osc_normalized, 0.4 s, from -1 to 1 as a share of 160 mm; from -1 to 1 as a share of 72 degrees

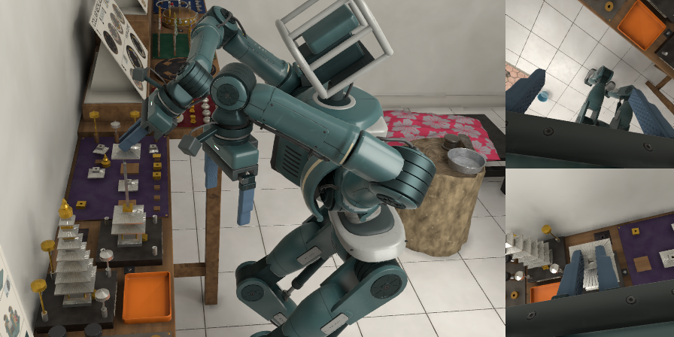R 509 85 277, 71 -1 -70, -1 -100 0, 17. L 323 383 337, 2 3 -100, 37 -93 -2, 110. Base. Camera 423 1172 923, -15 -82 -55, -99 14 6

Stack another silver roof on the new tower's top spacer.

[0.021, 0.067, -0.008, -0.002, 0.002, 0.001, 1.00, 0.000, 0.000, 0.000, 0.000, 0.000, 0.000, -1.00, 0.000, 0.000, 0.000]
